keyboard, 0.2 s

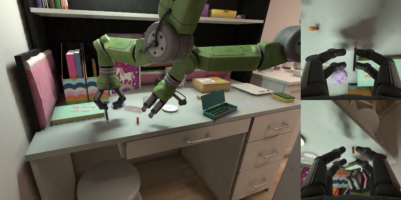R 5 295 616, -47 85 24, -46 0 -89, 24, tips 18 -20 147, 18 20 147, -18 20 147, -18 -20 147. L -168 308 661, 0 100 -1, -95 0 -31, 21, tips 18 18 130, 18 -18 130, -18 -18 130, -18 18 130. Camera 1108, 1 37 93, 100 -2 0

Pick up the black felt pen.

R> f11 L> f12
